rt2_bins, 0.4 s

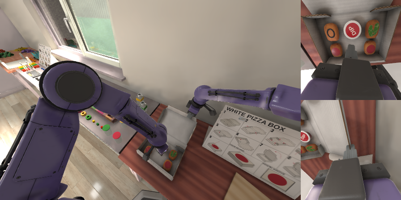R 569 -193 152, 11 6 -99, 88 -48 7, 2. L 367 -11 65, 8 -8 -99, -70 -72 0, 0. Base. Camera 134 10 666, 73 9 -68, 12 -99 0

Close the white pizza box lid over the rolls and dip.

0 130 126 128 130 130 129 147 92 129 135 144 125 4 170 128 128 128
